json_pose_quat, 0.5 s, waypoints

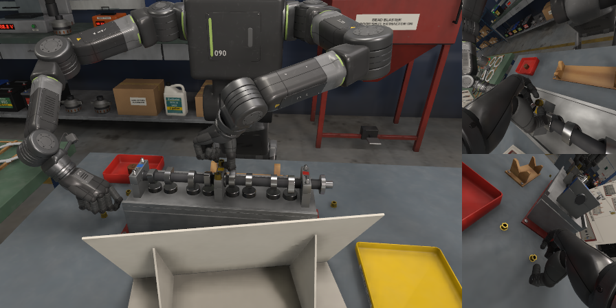R 451 -311 20, 0 1 -100, 0 100 1, 23, tips 16 21 106, 17 73 108, 7 43 74, -10 40 66, -22 39 59. L 418 5 158, 0 1 -100, 66 75 1, 11, tips 17 -28 107, 18 -64 108, 6 -45 70, -10 -41 62, -21 -39 56. Base. Camera 1079 128 582, -86 -13 -50, -13 99 -2
{"right": {"position": [0.451, -0.311, 0.020], "rotation": [0.000, -0.001, 1.000, 0.003], "gripper": 0.023, "thumb": [0.016, 0.021, 0.106], "index": [0.017, 0.073, 0.108], "middle": [0.007, 0.043, 0.074], "ring": [-0.010, 0.040, 0.066], "little": [-0.022, 0.039, 0.059]}, "left": {"position": [0.418, 0.005, 0.158], "rotation": [0.004, -0.355, -0.935, -0.006], "gripper": 0.011, "thumb": [0.017, -0.028, 0.107], "index": [0.018, -0.064, 0.108], "middle": [0.006, -0.045, 0.070], "ring": [-0.010, -0.041, 0.062], "little": [-0.021, -0.039, 0.056]}, "base": [0.000, 0.000, 0.000]}

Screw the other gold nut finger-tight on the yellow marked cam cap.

{"right": {"little": [-0.021, 0.040, 0.059]}, "left": {"position": [0.420, 0.007, 0.158], "rotation": [0.002, 0.088, -0.996, -0.001], "gripper": 0.009, "thumb": [0.018, -0.030, 0.107], "index": [0.018, -0.064, 0.107], "middle": [0.006, -0.044, 0.075], "ring": [-0.010, -0.040, 0.065], "little": [-0.021, -0.040, 0.058]}}
